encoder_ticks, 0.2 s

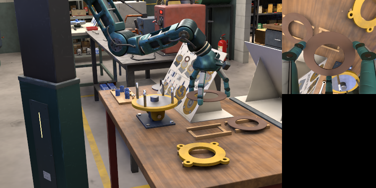R joints 79 24 86 22 -75 146, 213 -471 143, 0 -1 -100, -71 70 -1, 137, tips 0 -77 154, 67 39 154, -66 38 154. Torso joints 824. Base. Camera -868 -1098 529, 72 63 -29, 65 -76 -4
2945,2317,3023,2298,1192,3714,137,0,-77,154,67,39,154,-66,38,154,824,0,0,2048

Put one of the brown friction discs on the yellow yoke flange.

2933,2288,3185,2300,1060,3753,122,0,-66,156,52,28,157,-52,28,157,824,0,0,2048
